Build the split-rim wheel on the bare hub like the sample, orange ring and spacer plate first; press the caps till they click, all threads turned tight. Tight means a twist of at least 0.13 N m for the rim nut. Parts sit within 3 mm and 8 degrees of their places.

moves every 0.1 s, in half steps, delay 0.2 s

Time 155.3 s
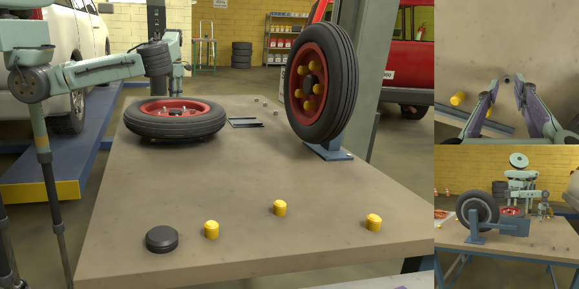C521 R454573580499600500558500419030e453524491

hold
R500514500
R499526498501502498500
R499526498
R498520499
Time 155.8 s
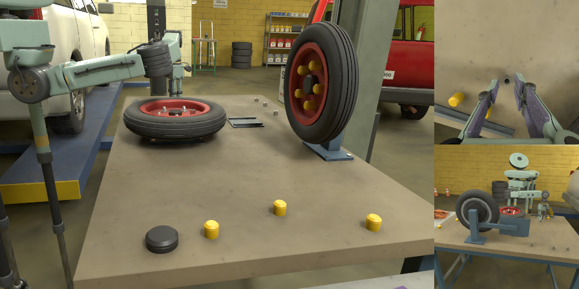C521 R454575580500600500558500419030e453524491

R498520501
R500518500
R502510499
hold
R500500500
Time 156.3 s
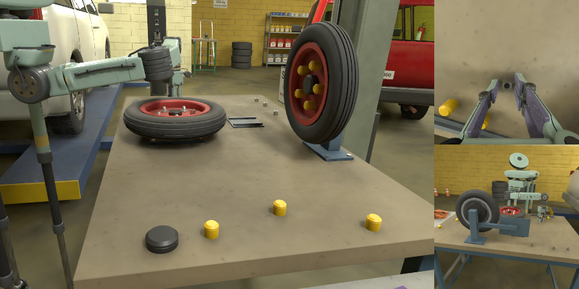C521 R453580580500600500558500418030e453527490

hold
R500500500500500500482
hold
hold
hold
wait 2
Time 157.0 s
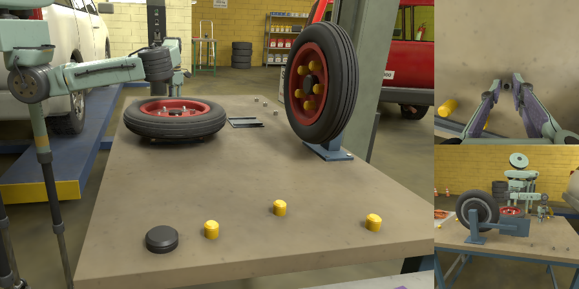C521 R453580580501600500558500418019e453527490

hold
R500500500500500500493
R500500500500500500504
hold
hold
